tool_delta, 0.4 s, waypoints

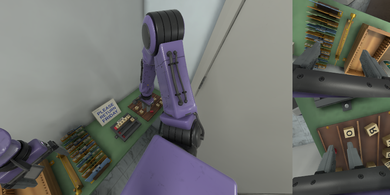R 0 576 443, -1 100 0, -74 0 67, 30. L -344 420 66, 0 100 0, -53 0 -85, 94. Base. Head -58 46. Camera 632, 0 72 69, 100 0 0

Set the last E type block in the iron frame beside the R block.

R393474507501499504500 L500500500 B500500500
